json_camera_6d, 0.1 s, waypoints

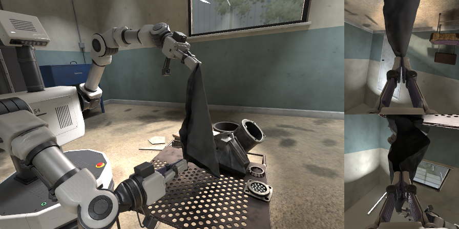R 23 138 450, 73 -21 64, -66 1 75, 1. L 63 -143 473, 47 66 -59, 84 -10 54, 1. Camera 814, -6 -95 -30
{"right": {"position": [0.023, 0.138, 0.450], "rotation": [0.169, 0.977, 0.130, -0.658, 0.013, 0.753], "gripper": 0.001}, "left": {"position": [0.063, -0.143, 0.473], "rotation": [-0.294, 0.746, 0.598, 0.835, -0.104, 0.540], "gripper": 0.001}}

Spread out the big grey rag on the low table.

{"right": {"position": [0.010, 0.127, 0.414], "rotation": [0.163, 0.978, -0.131, -0.592, 0.203, 0.780], "gripper": 0.000}, "left": {"position": [0.068, -0.139, 0.487], "rotation": [-0.393, 0.747, 0.536, 0.810, 0.004, 0.587], "gripper": 0.000}}
